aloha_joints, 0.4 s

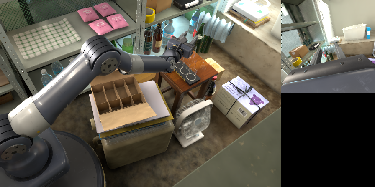R joints 5 69 49 147 35 28, 886 -5 662, 97 23 3, 23 -97 3, 44. Torso joints 132. Base. Camera 149 -454 1298, 42 43 -80, 75 -65 5
[0.093, 1.207, 0.861, 2.557, 0.611, 0.480, 0.40, 0.132, 0.000, 0.000, 0.000]

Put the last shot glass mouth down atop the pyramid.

[0.090, 1.231, 0.830, 2.558, 0.604, 0.496, 0.35, 0.132, 0.000, 0.000, 0.000]
